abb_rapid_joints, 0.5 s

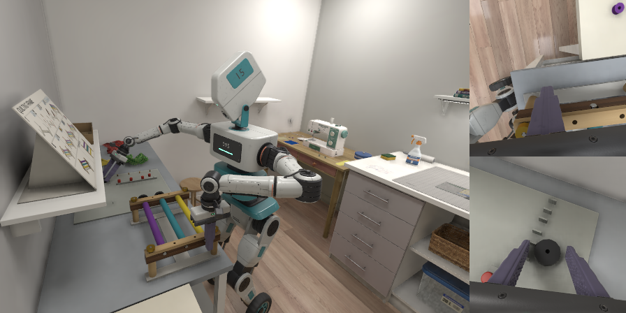R joints 78 83 -99 64 -56 35 -38, 527 -658 34, 64 2 -77, 3 -100 0, 65. L joints 101 56 -102 110 -85 86 -49, 433 259 98, 0 0 -100, 98 -22 0, 0. Torso joints 322. Base. Camera 865 800 709, -65 -67 -35, -73 68 7
T_ROB_R: MoveAbsJ [77.7,83.4,-99.2,64.4,-56.4,35.0,-38.4], vmax, fine, tool0;
T_ROB_R: g_MoveTo 65.1;
T_ROB_L: MoveAbsJ [101.0,55.7,-101.6,109.9,-85.1,85.6,-49.1], vmax, fine, tool0;
T_ROB_L: g_MoveTo 0.0;
Set_torso [322.0];
Set_base [0.0,0.0,0.0];

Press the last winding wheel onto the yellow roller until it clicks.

T_ROB_R: MoveAbsJ [76.6,82.3,-99.3,63.1,-54.9,34.1,-39.5], vmax, fine, tool0;
T_ROB_R: g_MoveTo 37.1;
T_ROB_L: g_MoveTo 0.5;
